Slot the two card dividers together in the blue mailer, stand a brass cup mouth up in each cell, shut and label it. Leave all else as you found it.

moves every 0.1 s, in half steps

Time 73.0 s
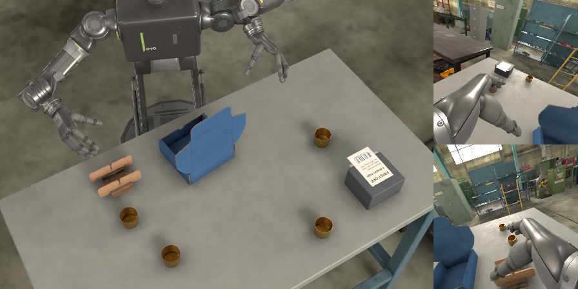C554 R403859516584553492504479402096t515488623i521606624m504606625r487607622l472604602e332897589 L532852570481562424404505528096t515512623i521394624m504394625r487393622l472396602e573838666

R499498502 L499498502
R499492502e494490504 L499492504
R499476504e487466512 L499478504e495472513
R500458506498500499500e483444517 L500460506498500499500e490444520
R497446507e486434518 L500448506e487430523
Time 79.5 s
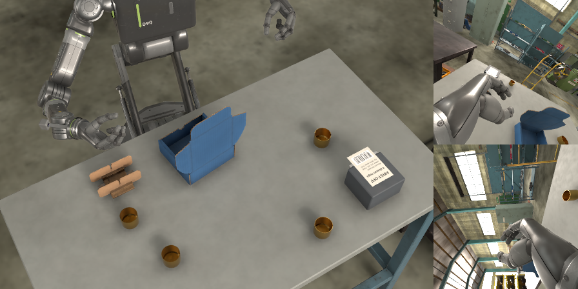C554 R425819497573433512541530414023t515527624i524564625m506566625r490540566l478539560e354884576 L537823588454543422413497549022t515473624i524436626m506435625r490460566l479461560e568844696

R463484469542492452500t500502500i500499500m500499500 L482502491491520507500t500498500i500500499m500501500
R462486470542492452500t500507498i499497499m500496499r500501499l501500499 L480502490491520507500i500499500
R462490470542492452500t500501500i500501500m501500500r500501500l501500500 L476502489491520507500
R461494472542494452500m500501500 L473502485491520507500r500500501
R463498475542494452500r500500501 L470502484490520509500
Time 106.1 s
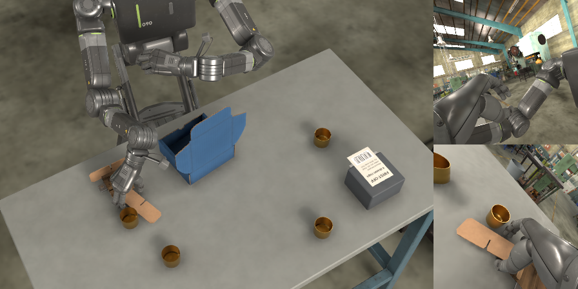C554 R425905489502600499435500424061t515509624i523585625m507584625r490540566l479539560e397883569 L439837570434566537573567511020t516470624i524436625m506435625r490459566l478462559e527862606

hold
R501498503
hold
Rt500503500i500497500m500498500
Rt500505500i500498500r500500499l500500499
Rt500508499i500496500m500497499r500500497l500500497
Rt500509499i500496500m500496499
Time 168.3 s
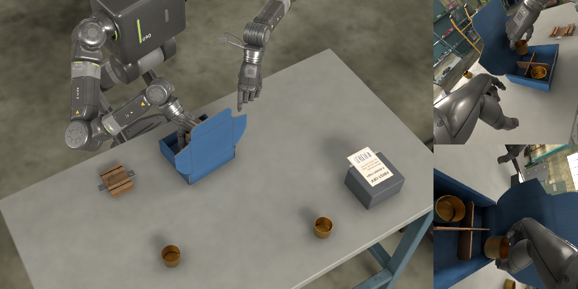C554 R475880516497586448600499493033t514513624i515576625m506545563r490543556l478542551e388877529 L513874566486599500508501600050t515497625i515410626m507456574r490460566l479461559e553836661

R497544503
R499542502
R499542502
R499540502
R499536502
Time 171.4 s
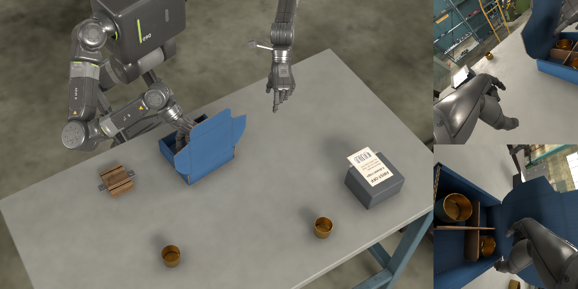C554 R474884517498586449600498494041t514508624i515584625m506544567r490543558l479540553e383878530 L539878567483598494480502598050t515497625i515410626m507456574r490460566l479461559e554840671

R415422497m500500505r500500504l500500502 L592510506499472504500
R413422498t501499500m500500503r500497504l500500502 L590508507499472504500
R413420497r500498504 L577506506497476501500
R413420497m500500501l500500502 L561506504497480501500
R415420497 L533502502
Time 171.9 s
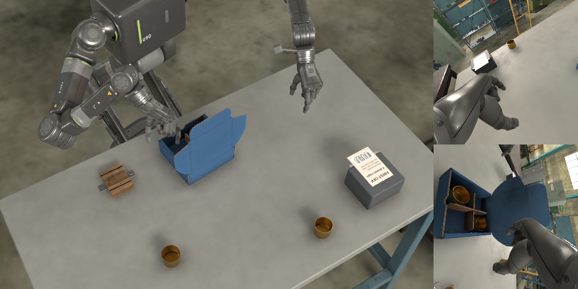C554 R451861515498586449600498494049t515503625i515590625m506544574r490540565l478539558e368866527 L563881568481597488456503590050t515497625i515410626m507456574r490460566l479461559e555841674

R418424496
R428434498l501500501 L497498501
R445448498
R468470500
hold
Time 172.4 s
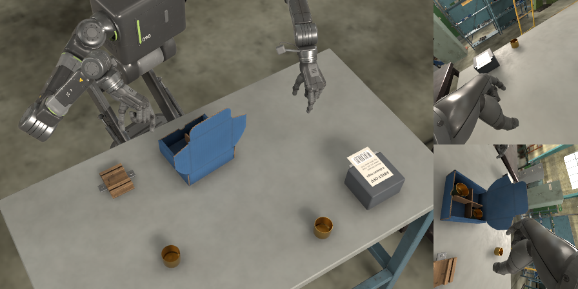C554 R435847515498586449600498494049t515503625i515590625m506544574r490540566l479540559e357857528 L565881568481597487455503589050t515497625i515410626m507456574r490460566l479461559e555841674

hold
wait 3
L497496501
hold
hold
hold
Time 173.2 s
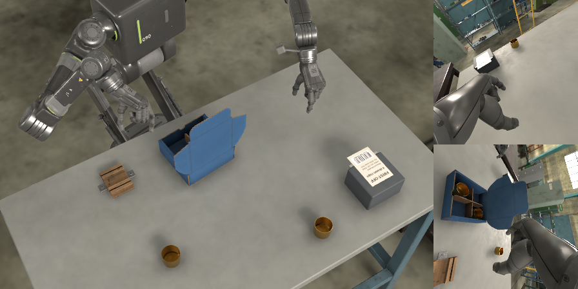C554 R435847515498586449600499493049t515503625i515590625m506544574r490540566l479540559e357857528 L565881568482597488455503589050t515497625i515410626m507456574r490460566l479461559e555841674

B502499496
B509496485
B519490469
B529485453
B536481441
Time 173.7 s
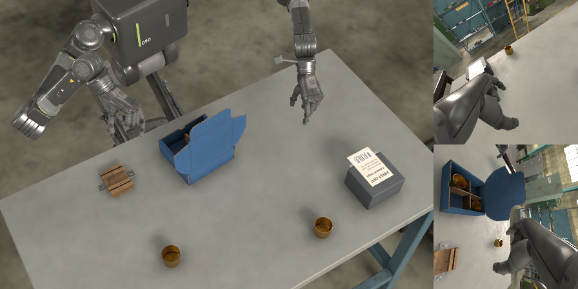C554 R426846508494586449599498485049t515503625i515590625m506544574r490540566l479540559e349857527 L560880550481597488463504593050t515497625i515410626m507456574r490460566l479461559e559841655

B540479434
B542477432
B540478434
B536480439
B531484448
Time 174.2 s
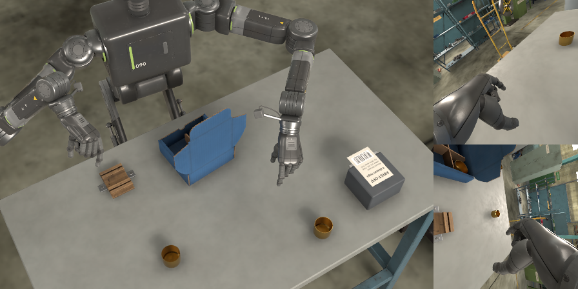C554 R397847486481586453592499461049t515503625i515590625m506544574r490540566l479540559e327857525 L537881494478597495487503599050t515497625i515410626m507456574r490460566l479461559e562841598

B523488462
B514493478
hold
hold
hold
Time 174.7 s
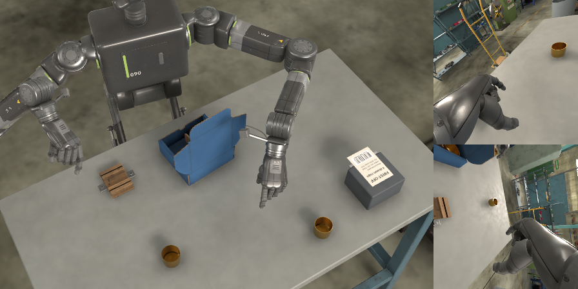C554 R387847482478586454589498454049t515503625i515590625m506544574r490540566l479540559e320857526 L527881479478598496494503600050t515497625i515410626m507456574r490460566l479461559e560841581

hold
hold
hold
hold
hold
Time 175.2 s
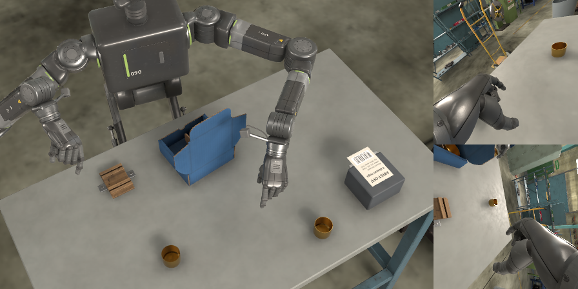C554 R387847482478586454589499454049t515503625i515590625m506544574r490540566l479540559e321857526 L527881479478597496494503600050t515497625i515410626m507456574r490460566l479461559e560841581

hold
R521508489504504495500 L521500495499494502500
R543522472511510489500 L545504483499486502500
R564532456517514483500 L568508473501478503500
R575538450521518480500 L581510469500474504500
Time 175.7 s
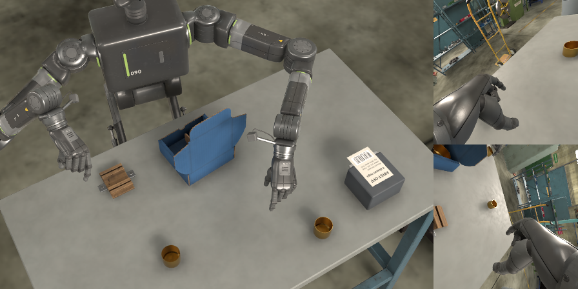C554 R393850479481590460587497450049t515503625i515590625m506544574r490540566l479540559e328860520 L533882477477597494488503599050t515497625i515410626m507456574r490460566l479461559e560842580

R583542446521520480500 L587510469500470504500
R583544446519520479500 L587510469499470504500
R580542447519518479500 L583508468499472504500
R580542447519520477500 L584508470499472504500
R581544446519520477500 L585508469499470502500e479496466
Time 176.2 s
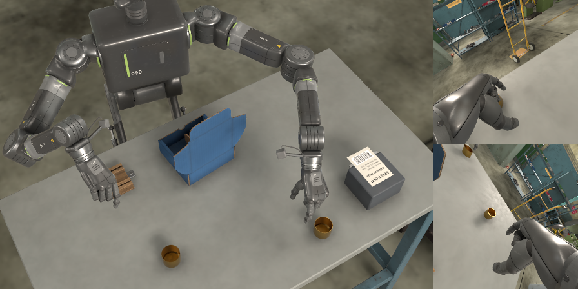C554 R415862465493598481576493435049t515503625i515590625m506544574r490540566l479540559e347868510 L556885468475596489463501593050t515497625i515410626m507456574r490460566l479461559e557843574

R579544445519520477500 L582510470501472503500
R579544445521520478500 L571506472499476502500
R578544447521520478500 L555504480499480502500
R578544447519520477500 L530500490
R578544447519520477500
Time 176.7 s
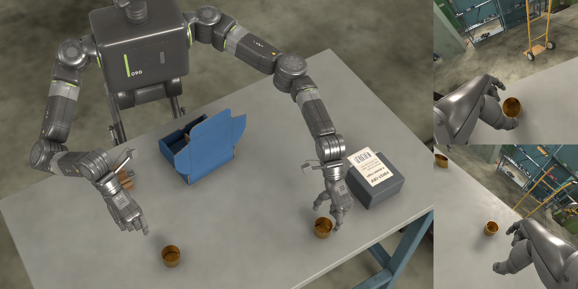C554 R439876450512599503560495420049t515503625i515590625m506544574r490540566l479540559e367873506 L575887461475595484443499582050t515497625i515410626m507456574r490460566l479461559e550843565

R578544447519520477500
R576542448518520477500
R565538454516518480500
R549528463512514485500
R525514480505508491500
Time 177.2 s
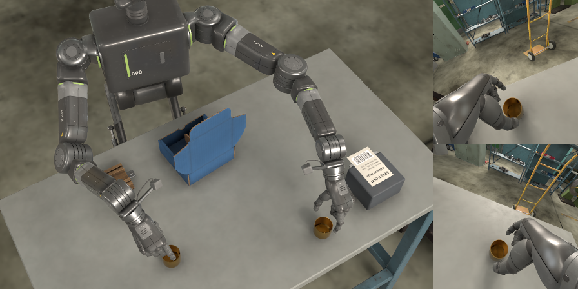C554 R457886438528595515547500412049t515503625i515590625m506544574r490540566l479540559e384872505 L575887460476596483443500582050t515497625i515410626m507456574r490460566l479461559e550843565

hold
hold
hold
hold
hold
hold
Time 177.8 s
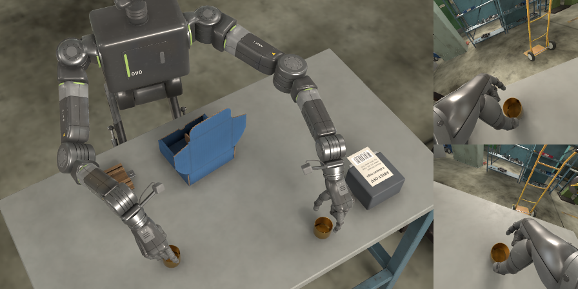C554 R460887437531594516545500410049t515503625i515590625m506544574r490540566l479540559e385872505 L575887460476596483443500582050t515497625i515410626m507456574r490460566l479461559e550843565

L495498502
hold
hold
hold
R497520501t500504500i501496500 L497518501t500496500i500504500
R496540500 L497538503r500500499
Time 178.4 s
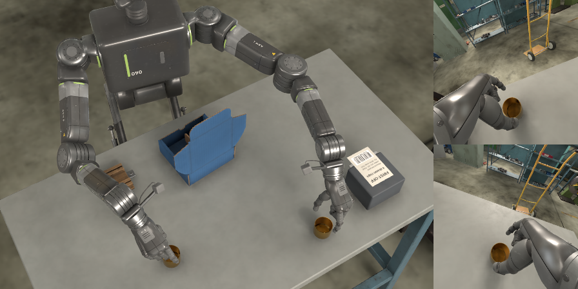C554 R460888437531594516545500410048t515504625i515589625m506544574r490540566l479540559e385873506 L575889461476596483443500582048t515496625i515410626m507456574r490460566l479461559e550844565

R495544502t500501500i500498500 L495540502t500499500i500501500r499500500
R496528500t500501500i500498500 L497526501t500498500i500502500
R497520501t500506500i500492500m500500499r500500499l500500499 L497520501t500492500i500508500m500500498r500500499l500499499
R497518501t499500500i500498500m500500501r500500501l500499500 L497516503t500499500i500501500m499500500r501500500l500499500
R499512504t500499500i500503500 L497508503l500500501
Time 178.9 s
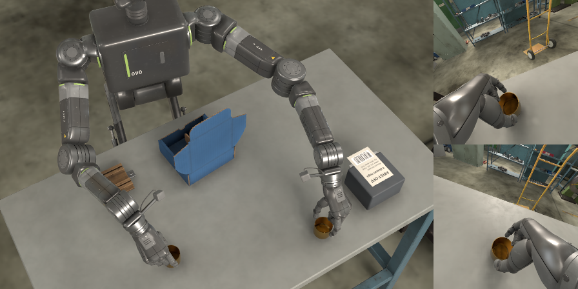C554 R459897436531594516545500411039t515509625i515582625m506544574r490540566l479539559e385877508 L574897460476596483443500582038t515490625i515417626m506456573r490460566l479461559e550848564

Rt500498500m500500501r500500501l500500501 Li500496500m500500501r500500501
R497498501
Rt500501500i500497500 Lt500498500i500502500
Rt500504500i500495500 Lt500496500i500504500
Ri500495500 Lt500496500i500504500
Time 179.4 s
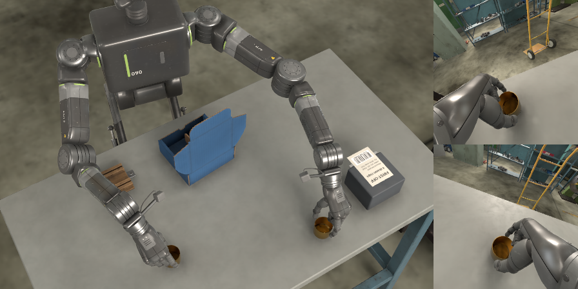C554 R459898437531594516545500411039t515509625i515583625m506544575r490540567l479539560e385877508 L574898461476596483443500582039t515490625i515417626m506456574r490460566l478461560e550848564

Ri500495500 Lt500496500i500504500
Rt500503500i500495500 Lt500497500i500504500
Rt500503500i500495500 Lt500497500i500505500
Rt500503500i500495500 Lt500497500i500501500
Rt500501500i500498500 Lt500496500i500504500r500500499l500500499
Rt500507499i500493499m500500498r500500498l500500498 Lt501491499i501509499m500500497r500500497l501500497
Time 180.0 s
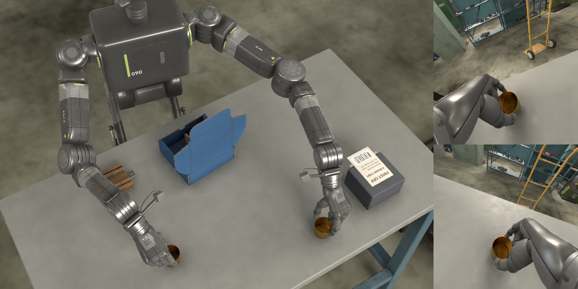C554 R459898437531594516545500411034t515511625i515577626m506544575r490540566l479539560e385877508 L574898461476596483443500582034t515487625i515420626m506456574r490460566l478461559e550848564

Rt501513498i501488498m500500497r500500497 Lt501486498i501515498
Rt501514499i501486498m500500497r500500497l501500497 Lm500500497r500500497l501499497
Rt501516498i502484497m500500497r500500497 Lt500485498i501516497m500500497r500500497l501500497
Rm500500497r500500497l501501497 Lm500500497r500500497l500500498
Rm500500497r500500497 Lm500500497r500500497l500500498
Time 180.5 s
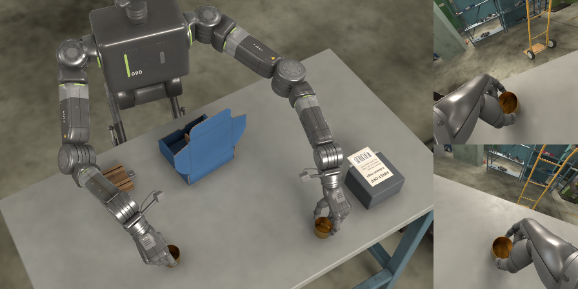C554 R459898437531594516545500411032t515513624i515576625m506544570r490540562l479540555e385877508 L574898461476596483443500582033t515486624i515422625m506456568r490460561l479461555e550848564

Rm500500497r500500497l500500498 Li502515498m500500497r500500497l500500498
Rm500500497r500500497l500500498
Lm500500497r500499498l500499498
Rm500500497r500501498l500501498
hold
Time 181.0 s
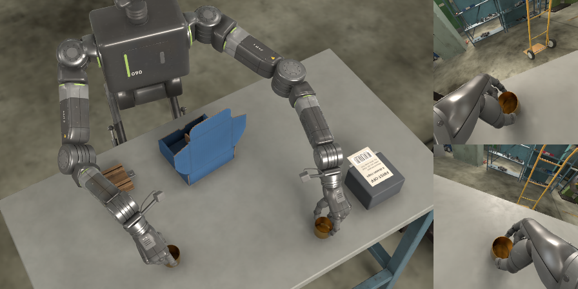C554 R459898437531594516545500411032t515513624i515576625m506544565r491540558l479541552e385877508 L574898461476596483443500582033t515486624i516422625m506456564r491459558l479460552e550848565

Lt502485498m500499498r499499499l500499499
Rm500501498r499501499l500501499
hold
Lr500499499
R497488501r500501499 L497488503
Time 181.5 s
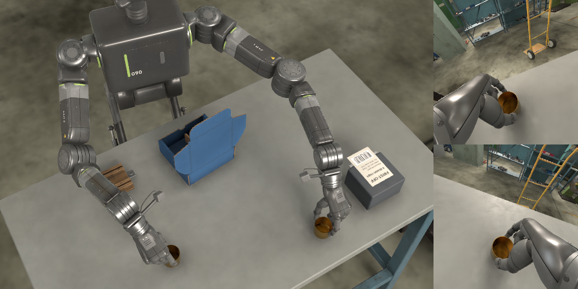C554 R459898437531594516545500411032t515513624i515576625m506545563r490541557l478542551e385877508 L574898461476596483443500582033t515486624i516422625m506455562r490458556l478459551e550848565

R497476501 L497474503
R497460501 L497458503
R497448503 L497446503
R476454491 L497430501
R439476470 L497412501e497456490
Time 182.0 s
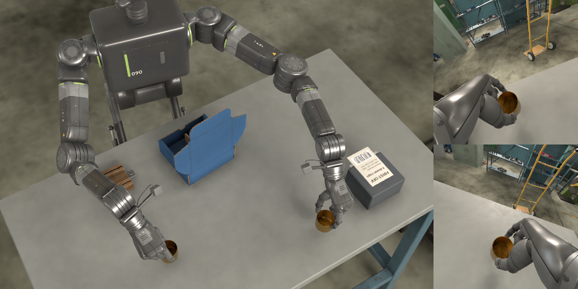C554 R457888435531594515545500411032t515513624i515576625m506545563r490542556l478542551e384873506 L575885461476595483443500582033t515486624i516422625m506455562r490458556l478459551e551843565

R409492452 L496406500e495454492
R400498448 L495416502e494460489
R408498454 L495444502e493474491
R426496463 L499474504
R452498475
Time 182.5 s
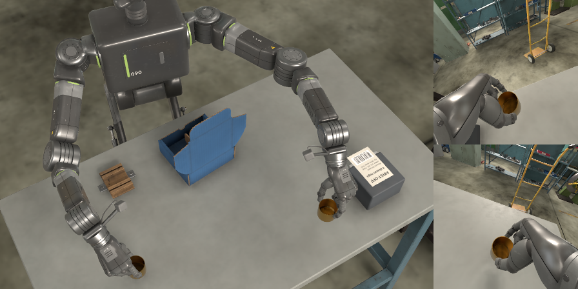C554 R434888423532594516545500411032t515513624i515576625m506545563r490542556l478542551e376868503 L574871461476596483443500583033t515486624i516422625m506455562r490458556l478459551e550835564

R478496489
hold
hold
hold
B497501500
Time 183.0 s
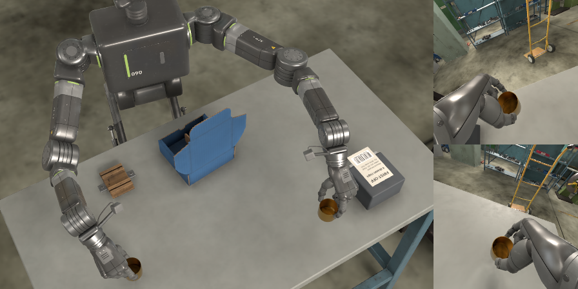C554 R433888422531594516545500411032t515513624i515576625m506545563r490542556l478542551e375867503 L574871461476596483443500582033t515486624i516422625m506455562r490458556l478459551e550835564

B488504500
B476509501
B464514502
B454517502
B446520502
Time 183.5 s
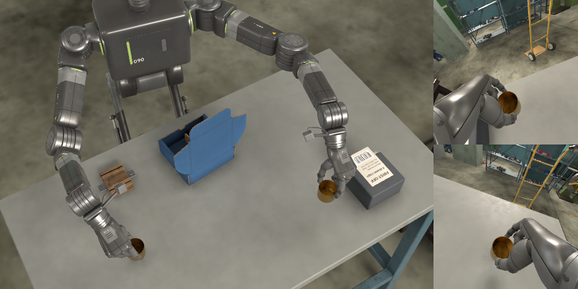C554 R434888437531594516545500411032t515513624i515576625m506545563r490542556l478542551e375868519 L575871477476596483443500582033t515486624i516422625m506455562r490458556l478459551e552835582

R499496504 B443521503
B442521503
B444521503
B449519502
B457516502
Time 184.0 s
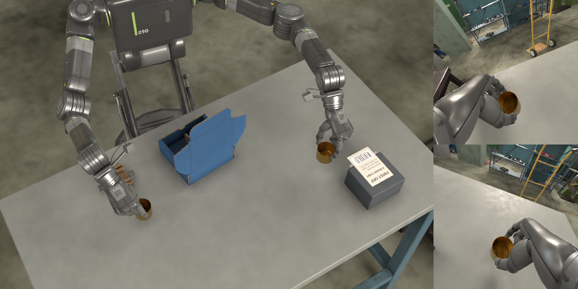C554 R437888470531594516546500411032t515513624i515576625m506545563r490542556l478542551e378867550 L578870511476596483442500582033t515486624i515422625m506455562r490458556l478459551e552835614

B467512501
B478508501
B491503500
hold
hold
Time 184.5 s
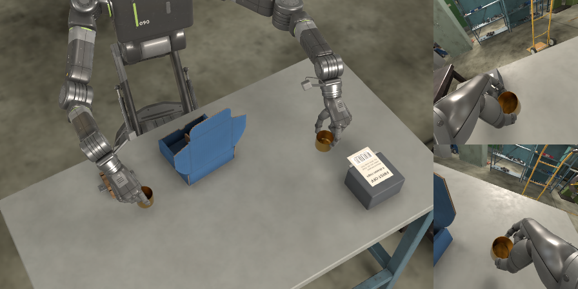C554 R437888481531594516546500411032t515513624i515576625m506545563r490542556l478542551e378867561 L578871522476596483442500582033t515486624i516422625m506455562r490458556l478459551e552835625

hold
hold
hold
hold
hold
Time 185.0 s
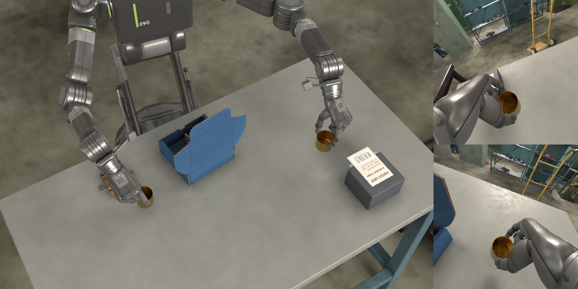C554 R437888481531594516546500411032t515513624i515576625m506545563r490542556l478542551e378868561 L578870522476596483442500582033t515486624i516422625m506455562r490458556l478459551e553835625

hold
hold
hold
R502488511500510500500 L480490524504508501500
R508482518500520500500 L459486544505516504500
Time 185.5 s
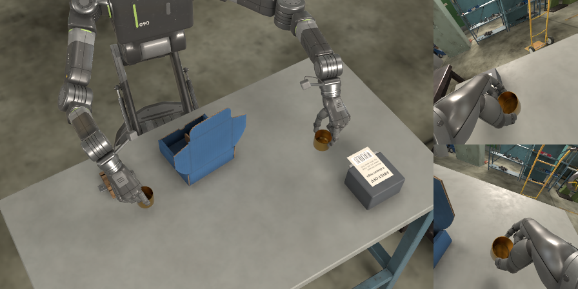C554 R438887482532594515542500409032t515513624i515576625m506545563r490542556l478542551e378868561 L576870524475596486445498584033t515486624i516422625m506455562r490458556l478459551e553835627

R515474527500528500500 L434488554505522508500
R520468531500534500500 L413496554505528510500
R520468531500536500500 L399500551501528509500
R519470533502536501500 L396498548497522507500e524508548
R519470535502538501500 L394492547495518507500e521502547
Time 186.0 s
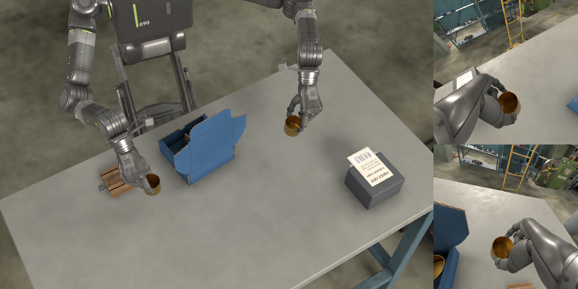C554 R443880489534594505512501401032t515513624i515576625m506545563r490542556l478542551e377873563 L552869538466594492464495593033t515486624i516422625m506455562r490458556l478459551e562837641

R521468534500538500500 L393488549493516506500e518502543
R519470533498536499500 L393486549492514503500e513502533
R519472533500536500500 L393486549492514503500e510504530
R515474527500530500500 L395484545492512503500e507498522
R511480521500524500500 L394484543493512502500
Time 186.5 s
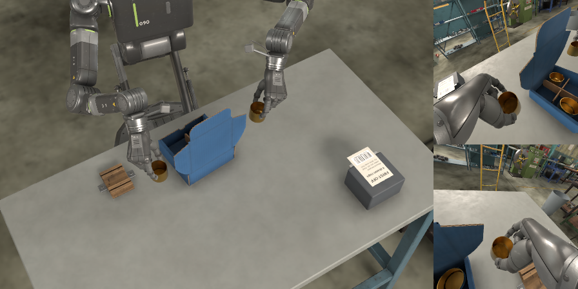C554 R449873496534594493481500402032t515513624i515576625m506545563r490542556l478542551e383873563 L525866550463592489475501597033t515486624i516422625m506455562r490458556l478459551e565837651

R504490512500514500500 L392486540494512500500
L388488534494512500500
L386494524494512500500
L386500512494512498500
L386508495497514497500e473496432
